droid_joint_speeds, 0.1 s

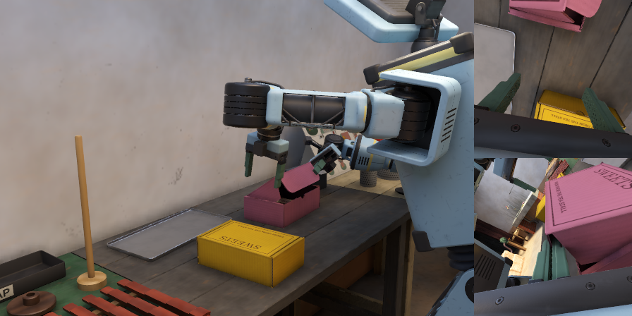R joints 42 30 -23 92 111 -82 -36, 441 -113 130, -17 96 -21, 77 0 -63, 2. L joints 118 43 -102 118 82 -78 -16, 456 174 176, 17 -1 -99, -99 2 -17, 91. Torso joints 459. Base. Camera -307 1321 572, 58 -78 -24, -81 -59 -2

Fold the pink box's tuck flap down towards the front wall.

[-0.04, -0.01, 0.01, 0.00, -0.02, 0.02, -0.13, 1.00, 0.00, 0.00, 0.00, 0.00, 0.00, 0.00, 0.00, 0.17, 0.000, 0.000, 0.000, 0.00]
